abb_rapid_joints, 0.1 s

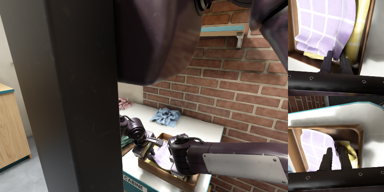R joints -10 35 -71 102 41 -48 -49, 255 -79 49, 47 1 -88, -88 1 -47, 16. L joints -11 31 -70 100 38 -47 -52, 258 79 48, 46 -11 -88, -89 1 -46, 16. Torso joints 943. Base. Camera -232 -195 530, 79 52 -32, 55 -84 1
T_ROB_R: MoveAbsJ [-10.4,35.1,-71.5,101.6,40.7,-48.0,-49.2], vmax, fine, tool0;
T_ROB_R: g_MoveTo 16.1;
T_ROB_L: MoveAbsJ [-10.6,30.9,-70.2,100.3,37.8,-47.2,-52.0], vmax, fine, tool0;
T_ROB_L: g_MoveTo 16.2;
Set_torso [942.8];
Set_base [0.0,0.0,0.0];

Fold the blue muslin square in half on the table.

T_ROB_R: MoveAbsJ [-10.6,35.3,-70.9,101.9,39.5,-48.5,-48.7], vmax, fine, tool0;
T_ROB_L: MoveAbsJ [-10.6,31.0,-70.0,100.7,37.3,-48.0,-51.9], vmax, fine, tool0;
Set_base [0.0,0.1,0.0];
